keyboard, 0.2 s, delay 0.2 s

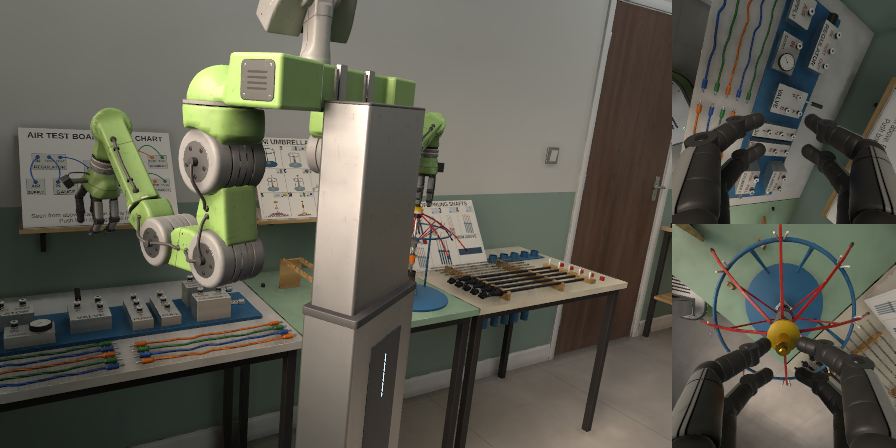R 321 291 1744, 0 100 0, 27 0 96, 24, tips 18 -20 147, 18 20 146, -18 19 146, -18 -20 147. L -557 314 1216, -29 93 24, -71 -37 60, 40, tips 18 28 147, 18 -28 146, -18 -28 147, -18 28 146. Base. Camera 639, 2 22 98, 100 -7 0

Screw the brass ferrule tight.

R> a3 w7 q26
